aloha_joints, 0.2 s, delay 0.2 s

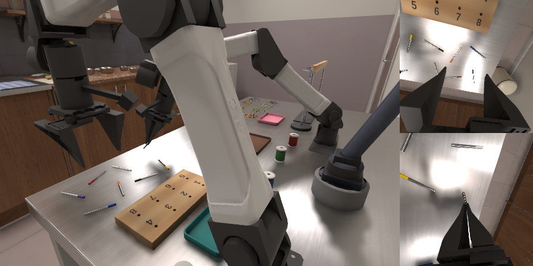R joints 40 54 48 57 92 103, 484 100 43, 29 21 -93, 84 41 36, 4. L joints 0 24 78 78 88 1, 396 295 112, 0 -3 -100, -2 100 -3, 75. Camera 21 492 310, 53 -76 -38, -82 -58 0
[-0.001, 0.419, 1.353, 1.368, 1.543, 0.017, 1.00, 0.691, 0.936, 0.845, 0.994, 1.599, 1.790, 0.05]

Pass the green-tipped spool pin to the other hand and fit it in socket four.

[-0.001, 0.419, 1.353, 1.368, 1.543, 0.017, 1.00, 0.708, 0.646, 1.287, 0.642, 1.583, 1.575, 0.00]
